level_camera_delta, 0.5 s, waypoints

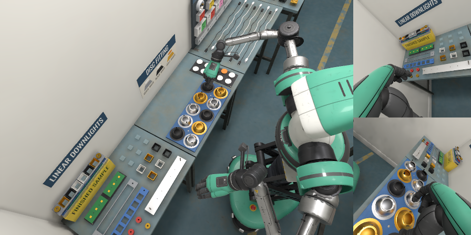R 134 1156 885, 1 100 0, -49 0 -87, 42, tips 15 8 124, 15 85 125, 6 44 74, -10 40 66, -21 39 60. L 80 932 229, 0 100 0, 100 0 -2, 96, tips 15 12 123, 21 -106 124, 4 -106 125, -13 -107 122, -28 -104 102. Base. Camera 1318, -6 87 49, 100 7 0

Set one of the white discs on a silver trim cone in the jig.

R485521573501552500490t500507500i500493500m500499500r500500500l500501500 L500500500 B500500500
